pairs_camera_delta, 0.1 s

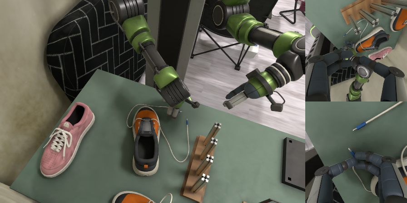R 93 44 907, -5 56 83, -43 74 -52, 0, tips 0 -6 129, 12 6 132, -12 3 130. L 223 4 643, -50 41 77, -67 39 -64, 15, tips 0 17 130, 12 -15 130, -12 -15 130. Base. Camera 790, 4 -56 -83

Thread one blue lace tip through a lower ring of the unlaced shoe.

R: position x=-13 y=-28 z=-38 rotation rx=-7.1 ry=-3.0 rz=+0.0 thumb thumb_x=+0 thumb_y=+3 thumb_z=-2 index index_x=+0 index_y=-5 index_z=-3 middle middle_x=+0 middle_y=-2 middle_z=-1 | L: position x=+0 y=+0 z=+0 grip=-4 thumb thumb_x=+0 thumb_y=-3 thumb_z=-1 index index_x=+0 index_y=+2 index_z=+0 middle middle_x=+0 middle_y=+2 middle_z=+0 | base forward=+0 left=+0 turn_left=+0.0
